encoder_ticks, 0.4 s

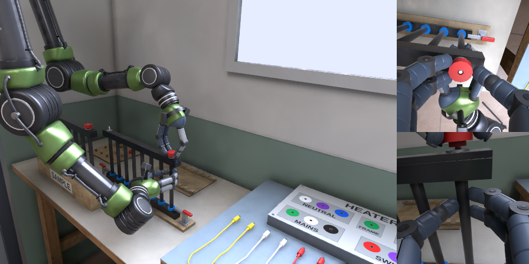R joints 21 -2 48 86 -95 -45, 448 -123 175, 82 57 0, 57 -82 0, 8, tips 0 -12 145, 12 13 146, -12 13 146. L joints -40 9 91 14 -62 159, 456 -123 254, 0 -1 -100, 53 -85 1, 22, tips 0 20 145, 12 -20 147, -12 -19 147. Torso joints 836. Base. Camera 233 -933 619, 34 88 -34, 94 -34 3
2291,2024,2589,3021,972,1538,8,0,-12,145,12,13,146,-12,13,146,1595,2150,3086,2204,1342,3862,22,0,20,145,12,-20,147,-12,-19,147,836,0,0,2048

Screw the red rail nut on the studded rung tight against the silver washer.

2291,2025,2586,3021,973,1538,0,0,10,134,12,-7,136,-12,-6,138,1633,2183,3040,2391,1223,3524,2,0,5,139,12,-8,143,-12,-6,143,836,0,0,2048
